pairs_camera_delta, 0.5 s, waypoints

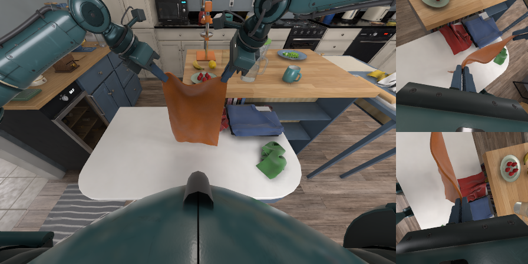R 89 -182 437, -27 32 91, 10 -93 36, 3. L -116 -181 435, 46 27 85, 73 44 -53, 5. Base. Head 0 49. Camera 1400, 0 -66 -75

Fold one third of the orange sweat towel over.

R: position x=+5 y=-13 z=+34 rotation rx=+0.9 ry=+1.4 rz=-0.6 grip=+3 | L: position x=-5 y=-15 z=+33 rotation rx=+1.7 ry=-0.3 rz=+1.1 grip=+2
